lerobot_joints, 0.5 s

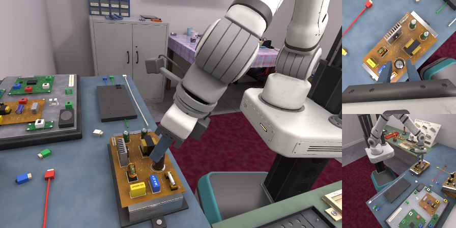R joints -43 33 100 -31 43 90, 536 338 87, 34 -16 -93, -43 -91 0, 33. Torso joints 428. Camera 566 654 358, -12 -85 -51, -99 8 9
{"j1.pos": -43.0, "j2.pos": 32.8, "j3.pos": 99.9, "j4.pos": -30.8, "j5.pos": 42.9, "j6.pos": 90.2, "grip.pos": 30, "t1.pos": 427.9}

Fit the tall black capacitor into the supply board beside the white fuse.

{"j1.pos": -43.1, "j2.pos": 25.9, "j3.pos": 97.5, "j4.pos": -26.6, "j5.pos": 51.1, "j6.pos": 84.1, "grip.pos": 54, "t1.pos": 427.9}
